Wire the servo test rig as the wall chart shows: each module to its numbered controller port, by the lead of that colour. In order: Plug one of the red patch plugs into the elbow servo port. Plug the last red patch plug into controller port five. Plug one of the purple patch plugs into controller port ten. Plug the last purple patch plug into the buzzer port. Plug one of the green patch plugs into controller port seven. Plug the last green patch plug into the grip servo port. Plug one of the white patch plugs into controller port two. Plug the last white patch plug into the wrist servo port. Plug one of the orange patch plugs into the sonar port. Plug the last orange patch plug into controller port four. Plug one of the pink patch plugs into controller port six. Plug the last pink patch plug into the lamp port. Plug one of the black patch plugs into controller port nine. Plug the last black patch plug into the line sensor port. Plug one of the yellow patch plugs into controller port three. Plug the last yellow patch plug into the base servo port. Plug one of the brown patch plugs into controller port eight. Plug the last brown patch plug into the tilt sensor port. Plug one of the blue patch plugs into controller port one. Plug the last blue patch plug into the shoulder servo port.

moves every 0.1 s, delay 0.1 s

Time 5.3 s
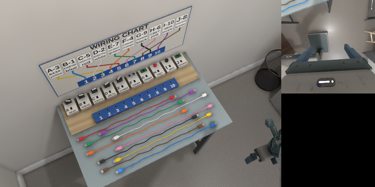C565 R618767313500600500596499528110e582670242

hold
R500497500
R500490500e500491500
R500482500e500482500
R500477500e500478499
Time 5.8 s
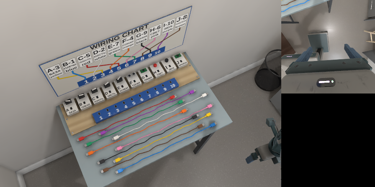C565 R618763313500600500596499528110e582666242

R500476500e501479498
R500477500e501479499
R500481500e500479501
R500487500e498481504
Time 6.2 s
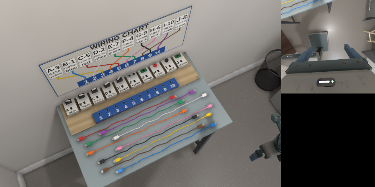C565 R618753313500600500596499528110e583657241

hold
hold
hold
hold
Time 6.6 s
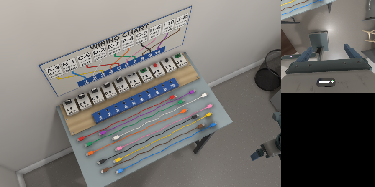C565 R618752313500600500596499528110e582655242

hold
B502500502
R500500500 B510500509
B523500520
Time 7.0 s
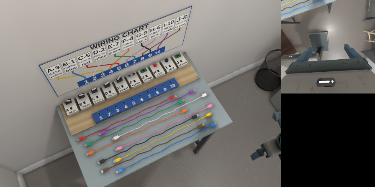C565 R617752315500600501596499529110e582655244

B536501533
R498501503 B547502543
B556503550
B561503552
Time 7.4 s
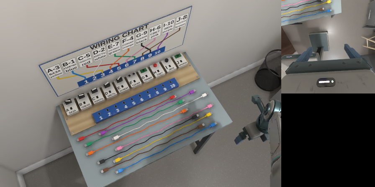C565 R599752336500600501592500540110e572655261

B563503554
B562503553
B557503550
B550502543
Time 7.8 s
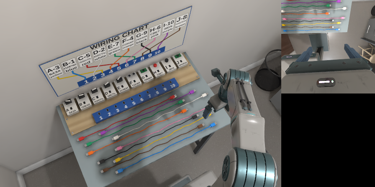C565 R570752362500600500584499554110e556655283

B540502534
B528501524
B514501512
R502499498 B504500495
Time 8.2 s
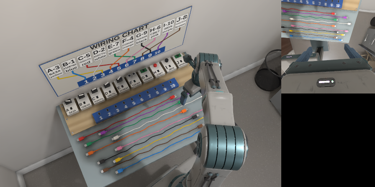C565 R554752373501600500580499560110e546655293

B499500477
R502500500 B499500459
B500500448
B500500447
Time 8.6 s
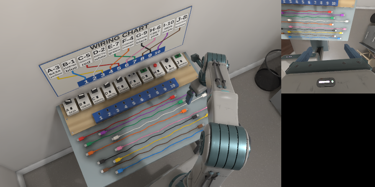C565 R565752372500600500585499552110e549655294

B500500456
B500500474
hold
R499500500
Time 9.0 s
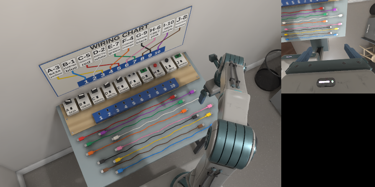C565 R575752371500600500590500544110e552655295

hold
hold
hold
hold
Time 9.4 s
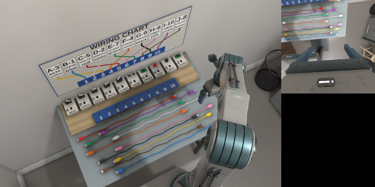C565 R574752371500600500590499544110e551655295

hold
R493503498496505501460
R484507496493510502460
R472512495491514503460
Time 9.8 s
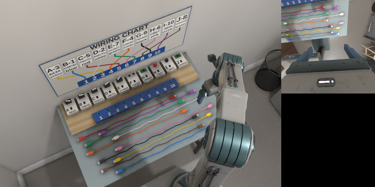C565 R571753370499600495593503538077e549655297

R463516493490515504460
R453521492489515504460
R445524491489515504484
R441526490489515504500
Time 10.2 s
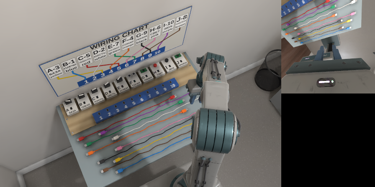C565 R551762367491598481598512515022e542657305

R440526490489516504500
R440526491489516504500
R440526491489515504500e470513520
R441525491490515504500e469515519
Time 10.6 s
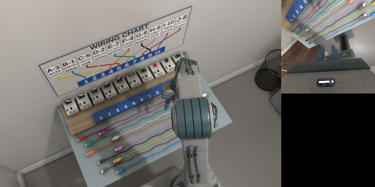C565 R526774363480593469598518490022e530662314

R440525491490516504500
R440525492490516504500
R440525492490516504500
R439525493490516505500
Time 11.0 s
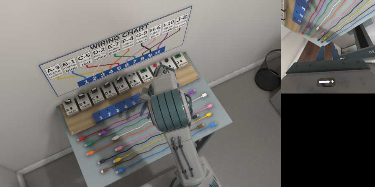C565 R500785359467586461592519465022e518670322

R439525493490515505500
R440525493489515504500e471524515
R440525493490516504500e472525513
R439526494490516504500e474526512
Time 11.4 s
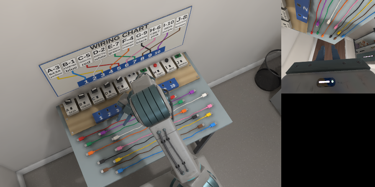C565 R474796356453577456580516442022e506680329

R440525494490516505500e476527512
R440525494490516505500
R440526495490516504500
R442530495490516504500
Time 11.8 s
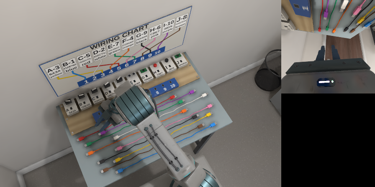C565 R448807353439567457564509423022e495692334

R447534496491516504500
R462536498492514504500e481537512
R476535499493512503500
R489529501496507502500
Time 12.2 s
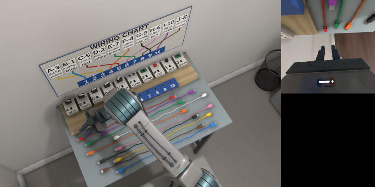C565 R431822351428559462547500412022e487708339

R496521502
R500511502501501501500
hold
hold
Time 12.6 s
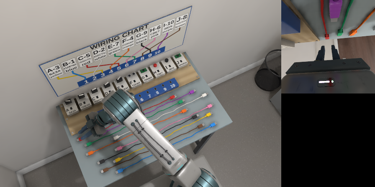C565 R430828351427557463545500410022e486713341

hold
hold
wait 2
R498507499
R497514499
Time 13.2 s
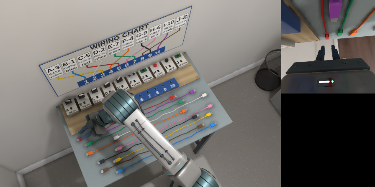C565 R430829351427557464545500410022e486713341

R497517499500499500500
R498516500
R499514499
R499511500
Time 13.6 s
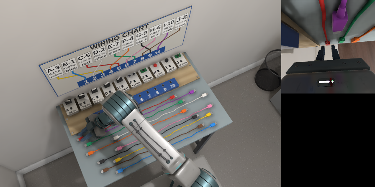C565 R428835351427557463545500411022e484720343

R500506500
hold
hold
R500500500500500500478
hold
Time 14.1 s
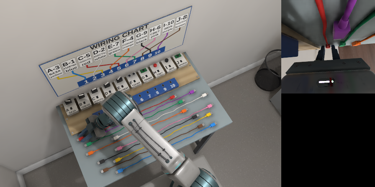C565 R428837351427557463545500411022e484721344

hold
hold
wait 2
R501491500
R501482500500500498500e500483492
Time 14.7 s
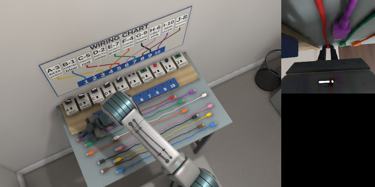C565 R428837351427557463545500411014e484720343

R502474502501500491500e498470481
R503470504503500484500e496461470
R505465508505499478500
R507462512507498476500
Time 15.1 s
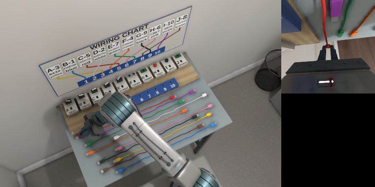C565 R429825352437569465545495411014e483705332

R509463520508498476500
R510466526510498476500
R511470532512498477500e488494468
R511474538514498478500e485503473
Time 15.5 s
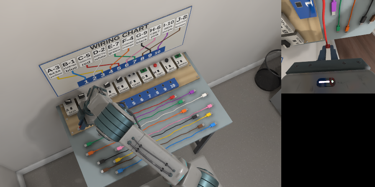C565 R433810361466590474545491411014e480696318

R513480542516499479500e484510480
R514484546517499480500e483516485
R514487547517499480500
R513491548516499479500
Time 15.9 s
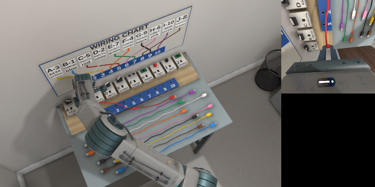C565 R439801379495600496544498410014e474702311

R512500547515500478500
R511509544513500478500
R508523533512500477500
R504534521512500478500
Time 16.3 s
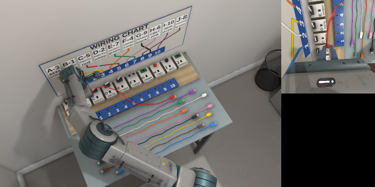C565 R444802398527595516545502411014e466723316

R502537510511500480500
R502533505509500484500
R502526503505500491500
R501518501
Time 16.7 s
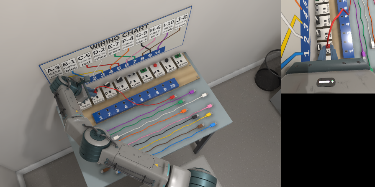C565 R445817402551581528545503411014e463744317

R501509500
hold
hold
hold
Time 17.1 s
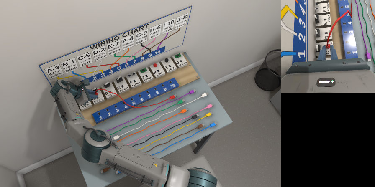C565 R445821402552581528545503411014e463745318

hold
hold
R500500500
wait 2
R499505503500499500500
R499509505
R499511504
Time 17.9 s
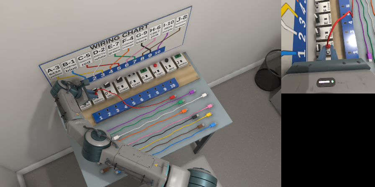C565 R445823403551581529546503411014e463747319

R500509502
R500507500
R500506500
R500506500
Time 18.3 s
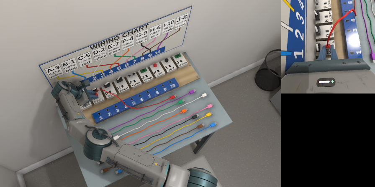C565 R445826404551581529546503411014e464749320

R500507501
R500508500
R500511500
R500512500
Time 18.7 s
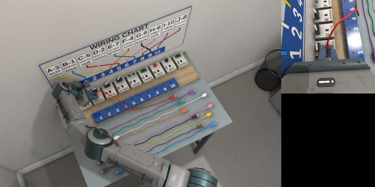C565 R445828404552580529546503411014e464752321

R500513500
R500512500
hold
hold
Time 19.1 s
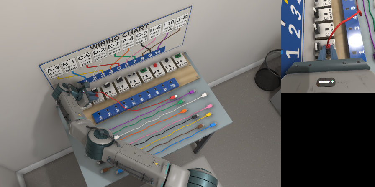C565 R444829404552580530546503411014e464753322

hold
hold
R500504500
R500499500
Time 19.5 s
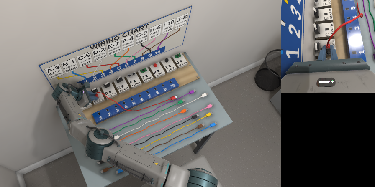C565 R444829404552580529546503411014e464753321

R500498500
hold
hold
hold
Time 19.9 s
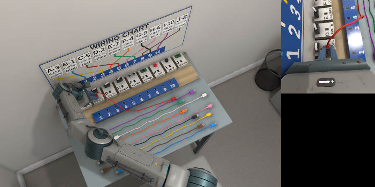C565 R445829404551581529546502411014e464752321

R500498500500500500510
R500498500500500500508
hold
hold
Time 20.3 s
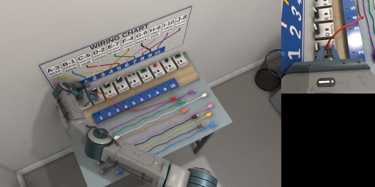C565 R444829404551581529546502411022e464751321

R498498498
R495492496
R490483493
R487476488
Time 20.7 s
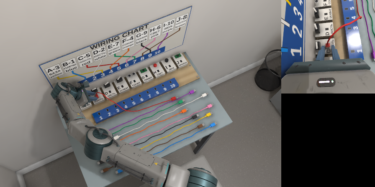C565 R442825402551581529546502411022e464749320

R485466485496495498500e496483489
R487455484489487494500e498477493
R492447487482481491500e503473500
R501444493478477490500
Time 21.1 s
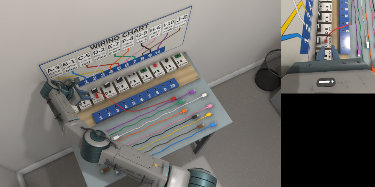C565 R437807396553581526560486421022e463740317

R518452499477476489500
R537466502477475488500
R551481503476475488500
R557494504476475488500
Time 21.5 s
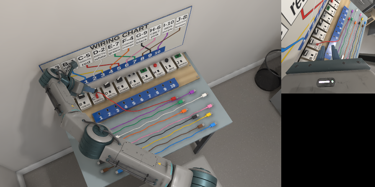C565 R450791397558580518578453458022e466724316

R559501505477475488500
R559505505477474488500
R559505505476474488500
R560505506476475488500e510483505
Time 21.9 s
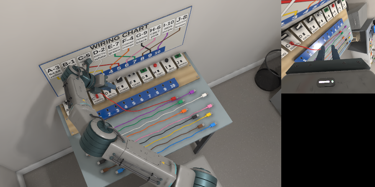C565 R475793399565574515574434508022e470713317

R560505506477475489500e510485506
R559505505477475489500
R558507505477475488500
R557511507477474488500
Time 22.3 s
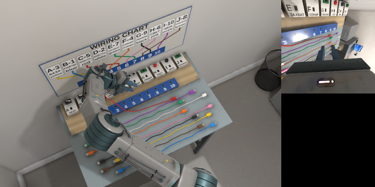C565 R501795401572568516551434555022e475707320

R556515507477474489500
R555518506477475489500
R553523506477475489500
R550527506477475488500
